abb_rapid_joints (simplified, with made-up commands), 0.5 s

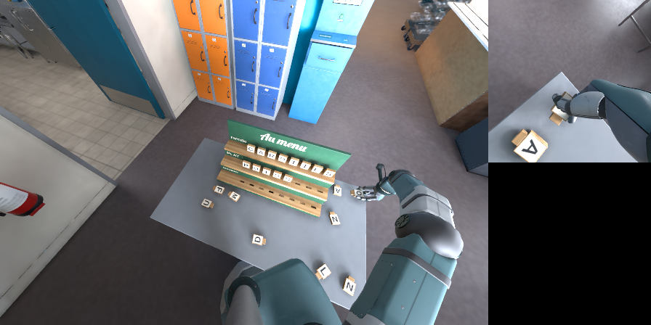R joints -27 72 53 54 63, 614 326 29, -49 35 -80, 64 -47 -60, 0, tips 55 59 111, 21 42 64, 5 45 114. Torso joints 710. Base. Head 70 58. Camera -36 238 828, 18 50 -84, 94 -34 0
MoveAbsJ [-27.2,72.4,53.4,54.4,63.1], v10, fine, tool0;
g_MoveTo 0.0;
Set_thumb [54.9,58.7,111.5];
Set_index [21.1,41.8,63.7];
Set_middle [4.9,44.5,114.0];
Set_torso [710.2];
Set_base [0.0,0.0,0.0];
Set_head [69.9,57.6];

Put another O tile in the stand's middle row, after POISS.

MoveAbsJ [-27.2,72.2,53.3,54.8,63.1], v10, fine, tool0;
g_MoveTo 0.1;
Set_thumb [50.6,61.0,111.6];
Set_index [21.1,41.9,63.7];
Set_middle [4.9,43.5,113.3];
Set_head [69.8,57.6];
